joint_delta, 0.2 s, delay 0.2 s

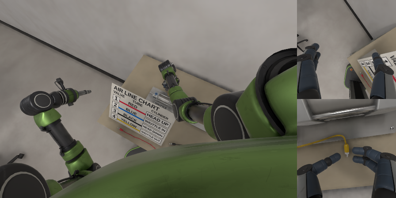R joints 8 17 58 -29 -102 -48, 494 -332 886, 1 1 -100, 76 65 2, 25, tips 0 -21 129, 12 20 131, -12 21 131. L joints 13 -5 131 39 -101 87, 490 247 1174, 47 13 -87, 9 -99 -10, 126, tips 0 75 145, 12 -74 147, -12 -74 147. Torso joints 840. Base. Head -19 67. Camera 89 -19 1822, 37 -13 -92, -32 -95 0

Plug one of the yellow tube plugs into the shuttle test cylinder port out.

R496530391504568535501t500500500i500500500m500500500 B500500500
